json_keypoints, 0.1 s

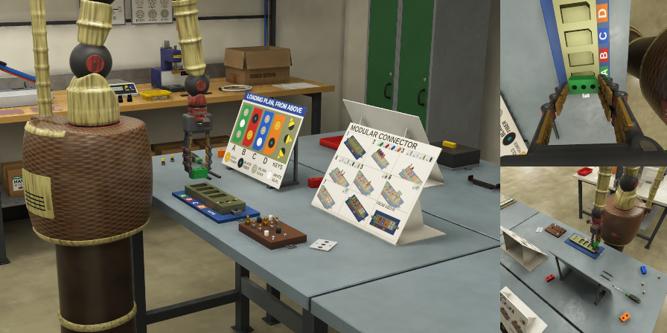R 349 -126 110, 0 0 -100, -94 33 0, 57. Base. Camera -1178 -1857 725, 69 67 -26, 70 -72 0
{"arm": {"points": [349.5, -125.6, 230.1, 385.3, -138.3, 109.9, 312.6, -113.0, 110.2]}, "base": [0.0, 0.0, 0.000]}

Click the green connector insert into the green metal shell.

{"arm": {"points": [351.2, -125.2, 210.2, 382.3, -134.3, 90.0, 318.4, -116.4, 90.5]}}
